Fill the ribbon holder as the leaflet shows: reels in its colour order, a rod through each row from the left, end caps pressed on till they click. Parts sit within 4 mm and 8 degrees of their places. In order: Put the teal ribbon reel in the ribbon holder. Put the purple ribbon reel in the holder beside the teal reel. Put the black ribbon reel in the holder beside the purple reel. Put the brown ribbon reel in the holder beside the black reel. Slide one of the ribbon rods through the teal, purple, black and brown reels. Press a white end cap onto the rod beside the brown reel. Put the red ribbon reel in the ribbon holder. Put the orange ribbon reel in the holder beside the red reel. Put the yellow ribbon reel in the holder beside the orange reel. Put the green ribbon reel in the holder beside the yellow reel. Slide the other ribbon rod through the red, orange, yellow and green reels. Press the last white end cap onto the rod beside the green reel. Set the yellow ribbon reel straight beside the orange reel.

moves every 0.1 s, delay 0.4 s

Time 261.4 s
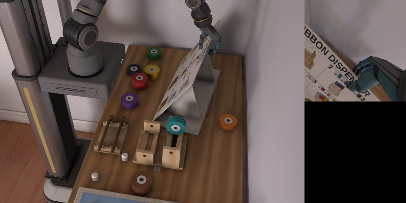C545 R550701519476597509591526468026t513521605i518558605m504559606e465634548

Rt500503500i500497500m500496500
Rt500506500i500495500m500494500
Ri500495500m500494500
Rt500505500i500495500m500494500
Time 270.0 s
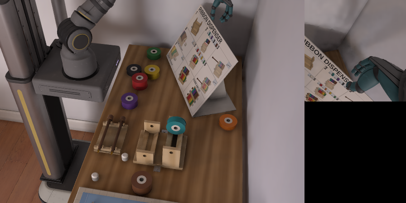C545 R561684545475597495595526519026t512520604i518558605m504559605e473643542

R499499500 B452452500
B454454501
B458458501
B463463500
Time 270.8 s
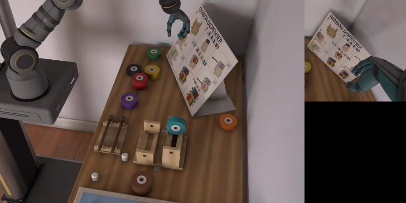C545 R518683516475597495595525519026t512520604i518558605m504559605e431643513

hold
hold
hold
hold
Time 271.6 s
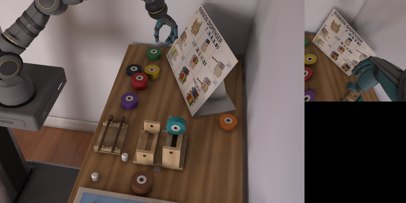C545 R509683509475597495595526519026t512520604i518558605m504559605e419643505

R469555503483494489500t500482500i500518500m500517500
R469557503482494489500t500484499i500514499m500515500e467499528
R469557503482494489500i500508499e471508532
R470557502482494489500e474518537
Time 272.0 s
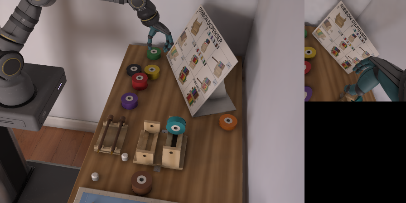C545 R503695510483597483596520520049t512509605i518570605m504571605e411638510

R469557502483494489500e474527541
R470557502483494489500
R470557503483494489500
R471555502483494490500
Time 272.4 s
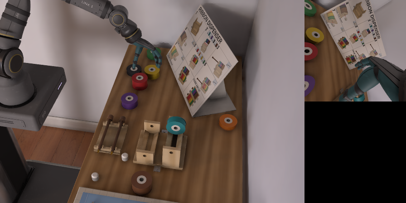C545 R493716511499592461596511524081t512491604i518587605m504588606e398637519

R475546501486495491500
R481535500489496493500
R490520499494498496500
R496509499
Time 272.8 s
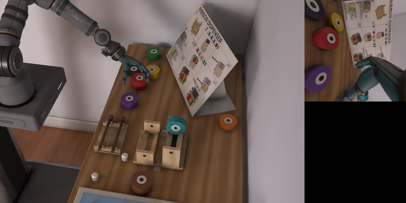C545 R482737511515580442595503530081t512491604i518588605m504588605e388650535

hold
hold
hold
R501512498500499500500
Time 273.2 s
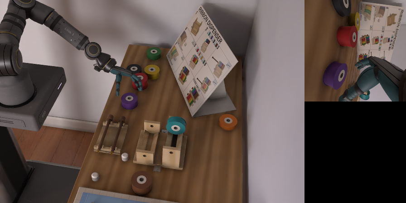C545 R476748511524571434594500534081t512491604i518588605m504588605e377670546

R501524498
R500531498
R500528499
R500518499
hold
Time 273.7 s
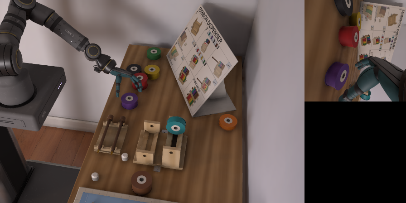C545 R476751511524571434594500534081t512491604i518588605m504588605e377671546

hold
hold
Rt500505501i500495501m500498500
Rt500511501i500489501m500492500
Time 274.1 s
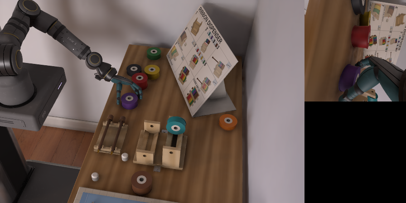C545 R476760511524571434594500535081t512491604i518588605m504588605e378679547

Rt500514501i500486501m500488500
Rt500511500i500489500m500489500
Rt500505501i500498500m500499500
Rt501523500i499487501m500497500
Rt503541495i499476499m500491500
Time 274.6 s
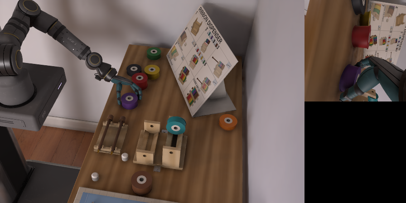C545 R476760511524571434594500535071t512498605i518579606m504583605e379680547

Rt503545491i499470497m500486499
R500498498t503544490i499468496m500484498
R500485495502501500500
R501472490505502501500
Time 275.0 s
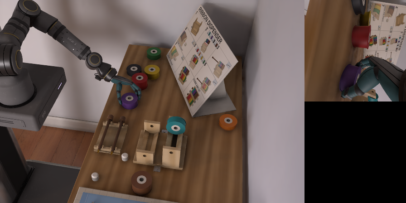C545 R476760511524571434594500535064t512502605i518578606m504579605e379680547

R501468482512503501500
R501473474517504502500
R500478469520505502500
R500479467521506502500
R500479467521506502500
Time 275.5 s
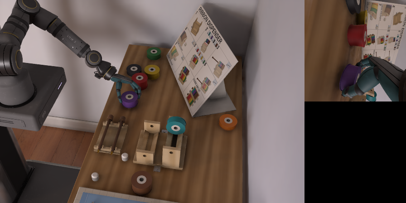C545 R476755510524572435594499534062t513504605i517578606m504579605e380674546

R501479468521506502500
R501480467521505502500
R502480466521505502500
R505479464521505502500
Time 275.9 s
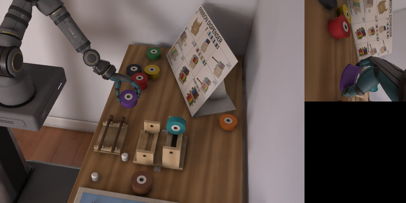C545 R475747500519586453596494527062t513504605i517578606m503579605e394648532

R507478462521506502500
R510478459521506502500
R511478456521506502500
R514479452521506502500
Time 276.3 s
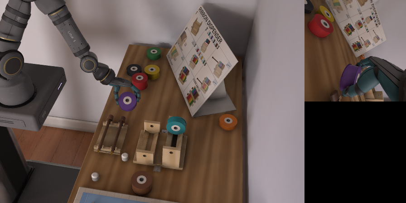C545 R476740489514596476598490519062t513504605i517578606m503579605e403631505

R516480451521505502500e506505469
R519482452522505502500e514510477
R522484455521505503500
R528486460521506503500
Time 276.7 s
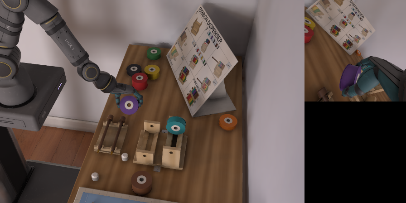C545 R479732476511599501599489509062t512504605i517578606m503579605e402626482

R534488467521506503500
R540491475521506502500
R546494482521506501500
R552498490521506501500
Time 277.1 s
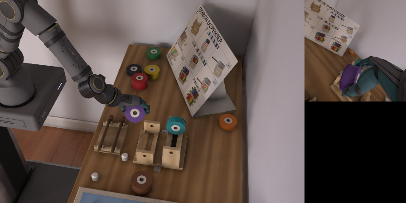C545 R486725460510596527599490499062t512504605i517578606m503579605e406629472

R555500496520506501500
R549501500517505501500
R539501502513504500500
R523500502
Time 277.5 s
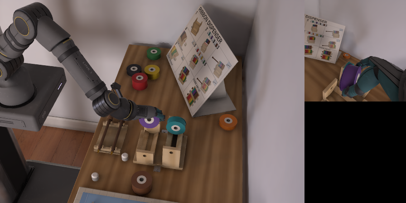C545 R500721450509586551599495491062t512504605i517578606m503579605e417639464

R510499501503502499500
hold
hold
R500500500
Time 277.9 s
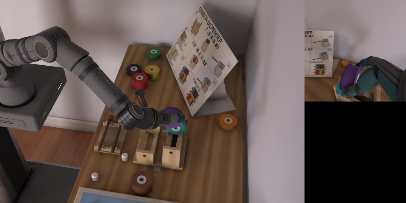C545 R518721450510573568599501485062t512504605i517578606m503579605e428655459

hold
hold
hold
hold
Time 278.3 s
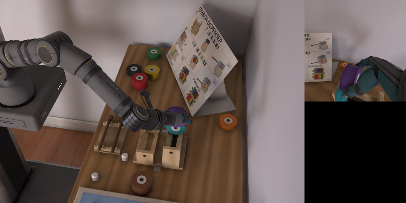C545 R520721450512571570599501483062t512504605i517578606m503579605e429657459

R500500501
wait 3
R499513499
R499527500501500499500
R499539500
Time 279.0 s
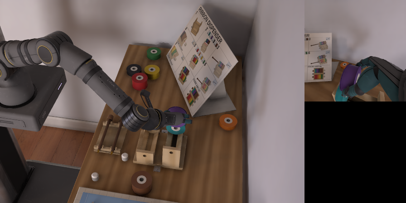C545 R520721451512571570599500483062t512504605i517578606m503579605e429657459

R499540500
R500535501
R500528502
R500516501t502543490
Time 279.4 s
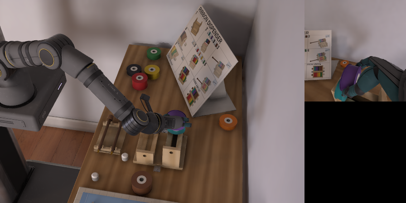C545 R520727451512570570599500483062t512504605i517578606m503579605e429659458

hold
hold
hold
R500500500
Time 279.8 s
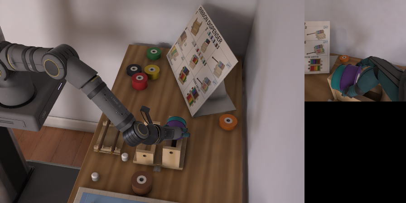C545 R520739451512570570599500483062t512504605i517578606m503579605e432667456

Rt502533495i500475498m500488499
Rt501511500i500492500m500496500
Rt500499500i500501500m500501500
Ri500502500
Rt500499500i500502500m500502500
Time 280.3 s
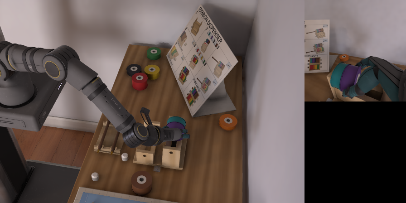C545 R520740451512570570599500483062t511503605i517578606m503579605e432668456

Rt500499500i500502500m500502500
Rt500495500i500505500m500506500
Rt501492499i500506499m500507500
Ri500505499
Rt502496499
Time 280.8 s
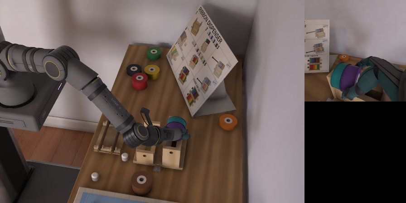C545 R520740451512570570599500483068t511500605i518580605m503581605e432668456

Rt501497500
hold
hold
hold
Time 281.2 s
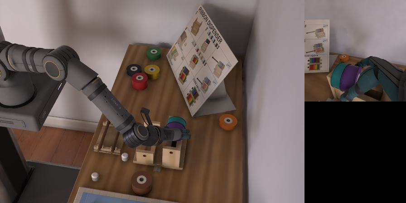C545 R520740451512570570599500483081t511494604i518586605m503587606e432668456

hold
hold
R500497500
R500484500
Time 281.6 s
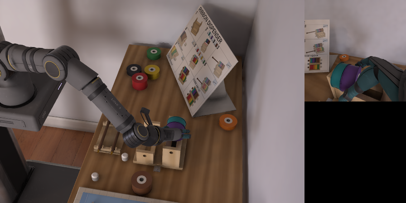C545 R520740451512570570599500483081t512491604i518588604m503588605e432668456

R499469503499499500500
R495460515496496497500
R492461529493493494500
R488469542490490491500
R486478550488488490500
R484484553486486489500
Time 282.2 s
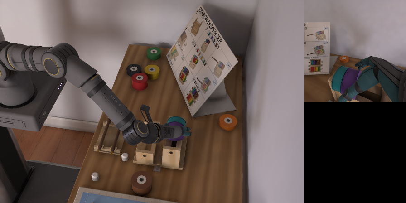C545 R520736451512570570599500483081t512491604i518588604m503588605e431664457

R484485554486486489500e482471518
R484485554486486489500
R484485554487486489500
R484485554487486489500
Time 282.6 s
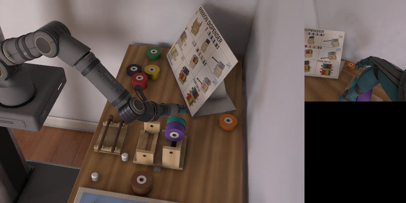C545 R516724465513577563599488494081t512491604i518588604m503588605e426650464

R484485554487486489500
R484486555486486489500
R484486554486486489500
R484486554486486489500
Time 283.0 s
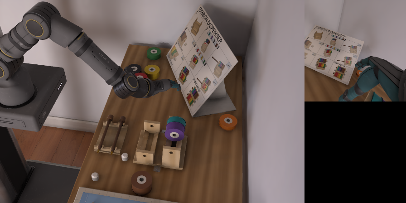C545 R510719484515585550596475515081t512491604i518588604m503588605e419639471

R484486553487486489500
R484488552487486489500
R484491550487487489500
R484495548487487489500
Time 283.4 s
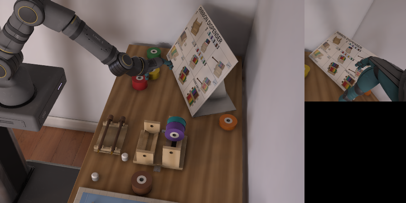C545 R505714504520591538587466537081t512491604i518588604m503588605e413633478

R484500544486487489500
R484505541486486489500
R485511538486486489500
R485516535487486489500
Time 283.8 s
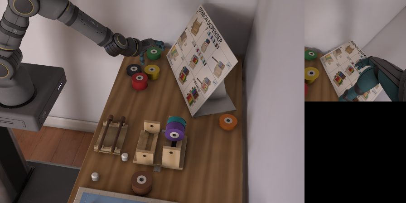C545 R499709524528593526573462557081t512491604i518588604m503588605e407629484

R485521532487487489500
R484526527487487488500
R484531524486486488500
R485536521486486488500
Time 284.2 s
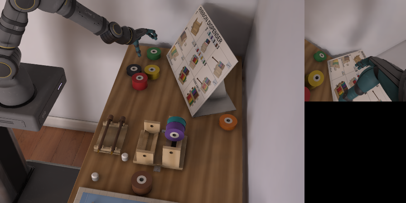C545 R493711539537592515556465575081t512491604i518588604m503588605e405628489

R485540519486486488500
R485543517486487489500
R484544516486487489500
R485545515486487489500
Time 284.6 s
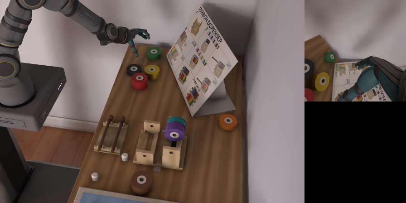C545 R488720550549587507537472588081t512491604i518588604m503588605e407631496

R485544514487487488500
R488538512489489490500
R490529509492491493500
R495516505495495496500
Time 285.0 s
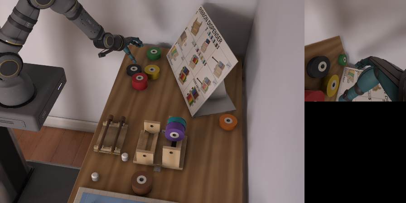C545 R483735557560580501518485597081t512491604i518588604m503588605e411637508

hold
hold
hold
hold
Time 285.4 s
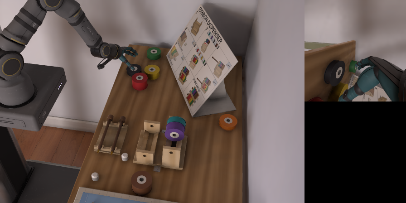C545 R478750562569572500503498600081t512491604i518588604m503588605e412646519

hold
R500499499
hold
R500499498
hold
R500499499
hold
R500501499
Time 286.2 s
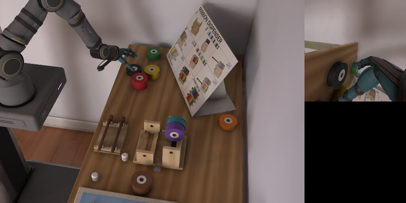C545 R478751563571571500501500600081t512491604i518588604m503588605e412648520

R500510499500499500500
R500520498e505515510
R499525499
R500522499
R499514499
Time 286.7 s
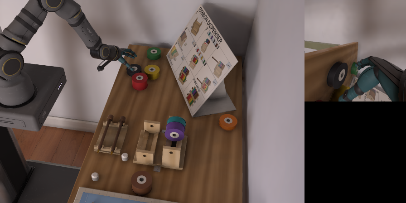C545 R478752562571571500501500600081t512491604i518588604m503588605e412648520

hold
hold
R500500499
hold
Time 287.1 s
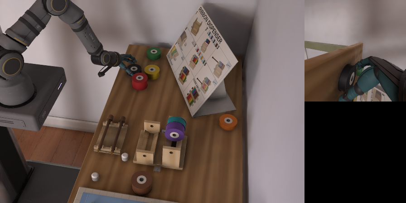C545 R477760562571571500500500600081t512491604i518588604m503588605e414654523

Rt500506501i500494501m500498500
Rt500511501i500489501m500492500
Rt500514501i500486501m500489500
Rt500511500i500490500m500489500
Rt500505501i500497501m500499500
Rt501524500i499485501m500496500
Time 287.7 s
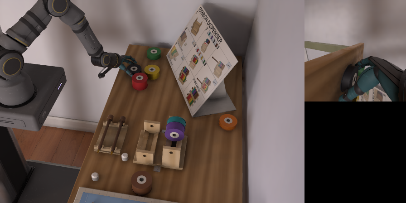C545 R477761562571571500500500600081t512492604i518586605m503588605e415655524

Rt503541494i499474498m500490499
Rt503545490i499469496m500487498
R500497499i499468495m500485498
R500484496501501501500t504544489
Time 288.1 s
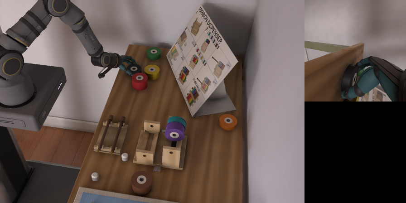C545 R477761562571571500500500600066t512500604i518578605m503578606e415655524

R501468492503503502500
R501454482507506505500
R501448473511509508500
R502446465514512510500
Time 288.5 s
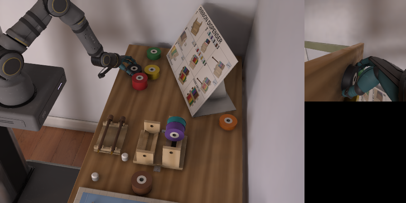C545 R477761562571571500500500600062t512503605i518578606m503578605e415655524

R502446463515513510500
R502446462515513510500
R502446462515513510500
R502446461515513511500
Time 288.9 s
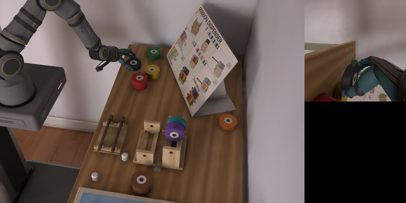C545 R477747557567575501506493600062t512503605i518578605m503578605e412643515

R502446461515513511500
R503448461515513511500
R504452461515513511500
R506457460515513511500
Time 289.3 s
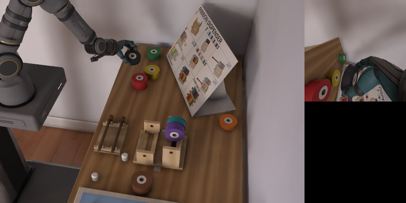C545 R478727544557582506524476594062t512503605i518578605m503578605e404630499

R508463458515513511500
R510470457515513511500
R512476456515513511500
R515484455515513510500
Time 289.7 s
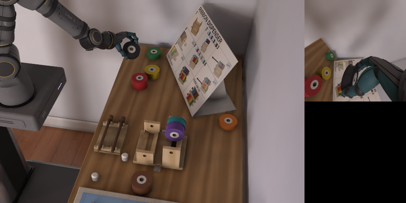C545 R478708530547587513543464583062t512503605i518578605m503578605e391623487

R518490454515513510500
R520498452515513510500
R522504451515513511500
R525511449515513511500
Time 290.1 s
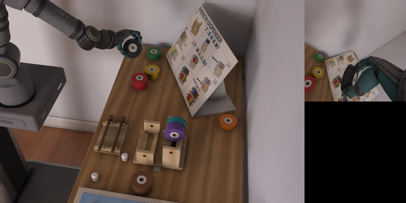C545 R481696515538590523561457566062t512503605i518578605m503578605e385621483

R527517449515513510500
R529522448514513510500e545519493
R529525447514513510500
R530526447514513510500
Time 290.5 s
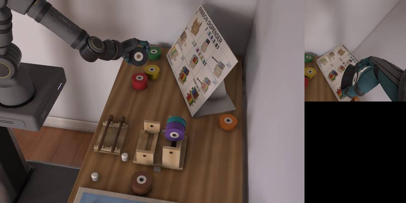C545 R488695498531589535576455546062t512503605i518578605m503578605e391622481

R529526447515514510500
R529526448515513510500
R529526448515513509500
R530527448514513509500
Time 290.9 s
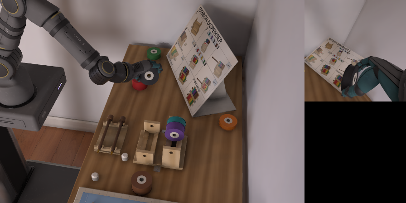C545 R498702480525585547588460525062t512503605i518578605m503578605e407629478

R529526449514513509500
R524522457512512508500
R518516467509509506500
R511508482505506503500
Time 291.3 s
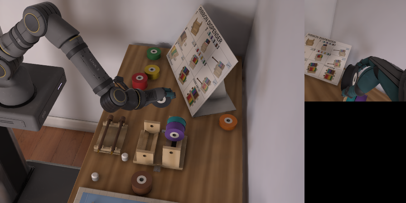C545 R508711461523578558595470503062t512503605i518577605m503578605e422642470

R505503492
hold
hold
hold
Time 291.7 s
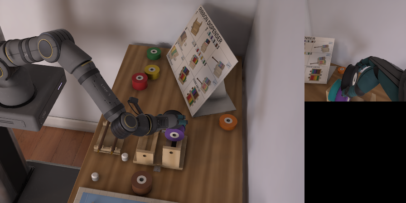C545 R517720444523571567597482486062t512503605i518577605m503578605e429657460

hold
Rt503544490m502486499
R500499501
hold
